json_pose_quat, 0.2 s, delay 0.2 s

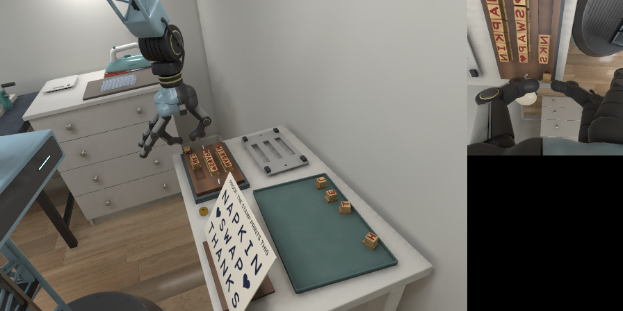R 459 334 75, 1 -1 -100, -97 -22 0, 20, tips 0 -23 158, 30 125 157, 0 20 160, -30 125 157. Base. Camera 583 -401 502, 1 82 -57, 99 -9 -12
{"arm": {"position": [0.459, 0.334, 0.075], "rotation": [0.001, 0.782, -0.623, 0.004], "gripper": 0.020, "thumb": [0.000, -0.023, 0.158], "index": [0.030, 0.125, 0.157], "middle": [0.000, 0.020, 0.160], "ring": [-0.030, 0.125, 0.157]}, "base": [0.000, 0.000, 0.000]}

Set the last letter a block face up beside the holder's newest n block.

{"arm": {"position": [0.459, 0.333, 0.070], "rotation": [-0.001, 0.782, -0.623, 0.001], "gripper": 0.019, "ring": [-0.030, 0.126, 0.157]}, "base": [0.000, 0.000, -0.001]}
